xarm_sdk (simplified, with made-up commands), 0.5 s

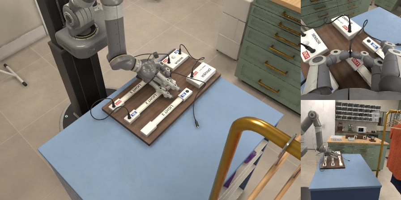R 514 138 924, 54 64 -55, 77 -64 0, 4, tips 0 -16 159, 30 94 177, 0 11 162, -30 94 177. Base. Camera 1172 -621 1988, -46 43 -77, 72 70 -3
arm.set_servo_cartesian([514.1, 138.1, 924.1, 179.5, -56.7, 50.6])
arm.set_gripper_position(20)
arm.move_thumb(0.0, -16.1, 158.5)
arm.move_index(30.3, 94.0, 176.6)
arm.move_middle(0.0, 10.8, 161.6)
arm.move_ring(-30.3, 94.2, 176.6)
base.move(0.0, 0.0, 0.0)

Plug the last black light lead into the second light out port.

arm.set_servo_cartesian([513.6, 138.4, 913.1, 179.5, -56.5, 50.7])
arm.set_gripper_position(0)
arm.move_thumb(0.0, 4.9, 143.6)
arm.move_index(30.3, 94.5, 176.6)
arm.move_middle(0.0, -23.2, 134.5)
arm.move_ring(-30.3, 94.1, 176.7)
base.move(0.2, 0.0, 0.0)
